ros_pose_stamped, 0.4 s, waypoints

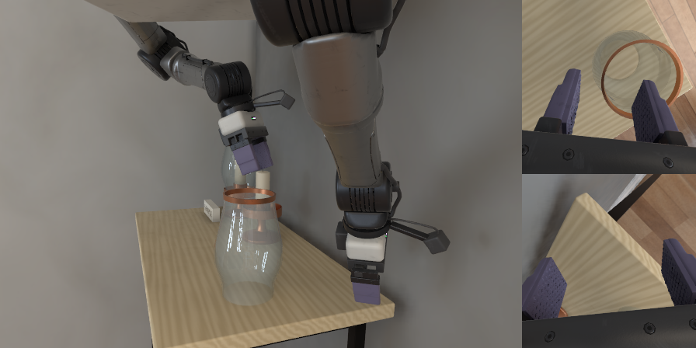R 35 -301 92, 39 -16 -91, -89 18 -41, 94. L 139 -85 249, -10 -37 -92, -96 26 0, 52. Base. Camera -573 -208 351, 97 16 -16, 16 -99 2
right_pose: {position: {x: 0.0349, y: -0.3006, z: 0.0919}, orientation: {x: -0.611, y: 0.762, z: -0.189, w: 0.104}}
right_gripper: {position: 0.0940}
left_pose: {position: {x: 0.1395, y: -0.0848, z: 0.2491}, orientation: {x: 0.595, y: -0.780, z: 0.119, w: 0.155}}
left_gripper: {position: 0.0519}
base: {forward: 0.0000, left: 0.0000, turn_left: 0.000}

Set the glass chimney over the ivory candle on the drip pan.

left_pose: {position: {x: 0.1369, y: -0.0916, z: 0.1870}, orientation: {x: 0.595, y: -0.779, z: 0.119, w: 0.155}}
left_gripper: {position: 0.0338}
